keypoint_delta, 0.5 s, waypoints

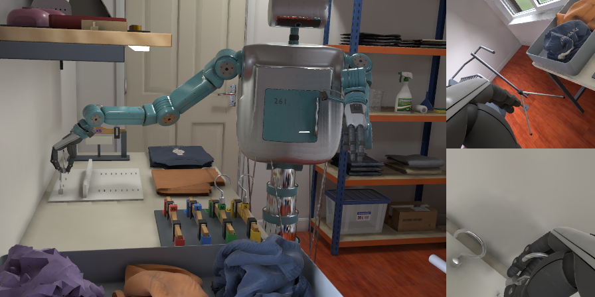R -561 468 1725, 0 100 0, -99 0 -16, 9, tips 15 34 124, 24 58 126, 6 58 125. L 368 282 1332, 0 100 0, 2 0 100, 96, tips 15 12 123, 21 -106 124, 4 -106 125. Base. Camera 548, 1 21 98, 100 -4 0

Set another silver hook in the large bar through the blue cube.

R554465431490499504510499496t501507498i499495499m500497499 L500500500 B500500500
